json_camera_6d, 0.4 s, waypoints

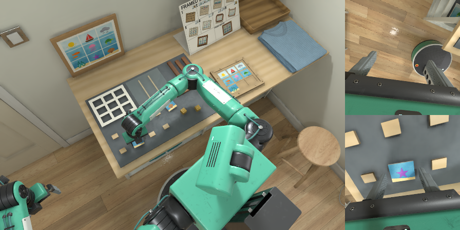R -178 129 1199, -3 42 91, 87 -44 23, 69. L -467 316 854, -3 42 91, 74 -60 30, 110. Base. Camera 1188, 3 -42 -91
{"right": {"position": [-0.178, 0.129, 1.199], "rotation": [-0.493, -0.797, 0.349, 0.869, -0.437, 0.230], "gripper": 0.069}, "left": {"position": [-0.467, 0.316, 0.854], "rotation": [-0.671, -0.681, 0.295, 0.741, -0.599, 0.302], "gripper": 0.110}, "base": [0.000, 0.000, 0.000]}

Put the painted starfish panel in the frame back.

{"right": {"position": [-0.178, 0.134, 1.210], "rotation": [-0.485, -0.801, 0.351, 0.874, -0.431, 0.226], "gripper": 0.069}, "left": {"position": [-0.467, 0.316, 0.854], "rotation": [-0.671, -0.681, 0.295, 0.741, -0.599, 0.303], "gripper": 0.110}, "base": [0.000, 0.000, 0.000]}
